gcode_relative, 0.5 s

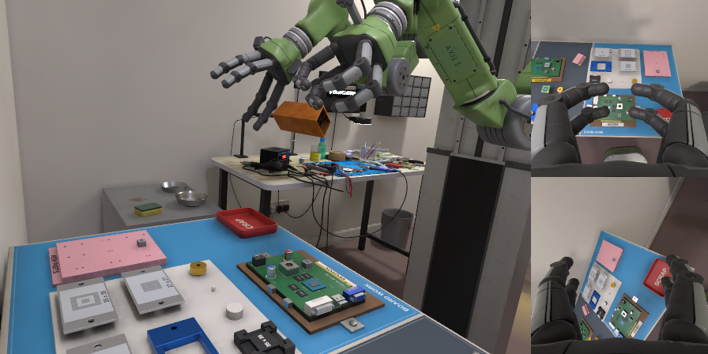R 544 -207 261, 66 -22 -72, -74 -36 -57, 126, tips 18 -74 147, 18 74 147, -18 74 147, -18 -74 147. L 574 38 277, 71 -6 -71, -8 -100 0, 27, tips 18 22 131, 18 -21 131, -18 -21 131, -18 21 131. Base. Camera 948 415 289, -60 -77 -23, -80 60 7

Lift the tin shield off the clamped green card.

T1 G91 G1 X19.6 Y33.7 Z20.5 A-24.7 B13.6 C36.6 S126.1
T2 G91 G1 X0.3 Y0.3 Z-0.1 A0.0 B0.0 C0.0 S26.5
